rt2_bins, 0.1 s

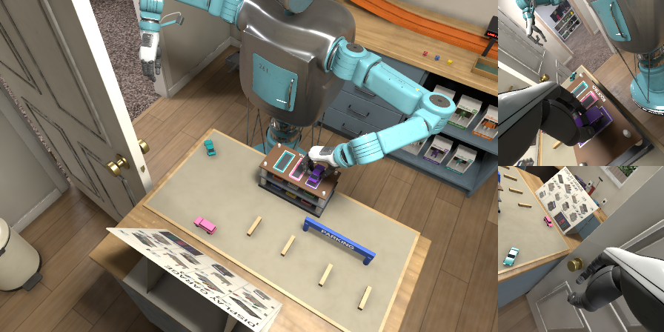R 473 -250 1111, 0 0 -100, 90 43 0, 10, tips 15 29 124, 15 65 125, 7 43 74. L 404 350 1016, 0 0 -100, -10 99 0, 22, tips 15 -28 124, 21 -65 125, 4 -65 125. Base. Camera 1044 565 1910, -48 -35 -81, -62 79 2

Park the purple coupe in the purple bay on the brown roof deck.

0 128 128 128 128 128 128 227 128 128 128 128 128 128 128 128 128 128 128 125 128 128 128 236 128 128 128 128 128 128 128 128 128 128 128 128
